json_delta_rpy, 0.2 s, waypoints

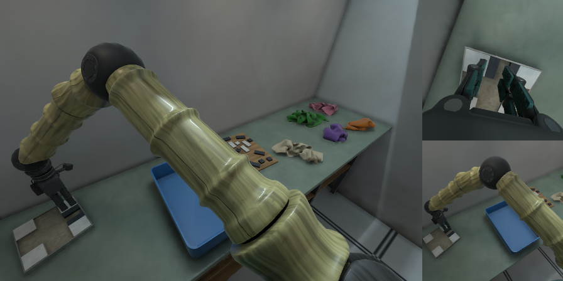R 810 179 83, 1 1 -100, -96 -27 -1, 36. Base. Camera 122 -49 706, 66 -46 -60, -57 -82 0

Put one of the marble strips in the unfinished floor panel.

{"arm": {"position": {"x": 3.0, "y": -21.9, "z": 43.6}, "rotation": {"roll": 0.1, "pitch": 0.4, "yaw": 0.1}}}
